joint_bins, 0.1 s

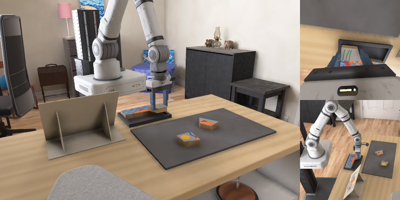R joints -5 30 128 0 22 5, 465 32 838, 0 0 -100, 1 -100 0, 60. Torso joints 490. Base. Camera 1161 -562 1179, -75 58 -33, 62 78 -3

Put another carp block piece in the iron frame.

128 129 128 128 127 128 132 128 128 128 128
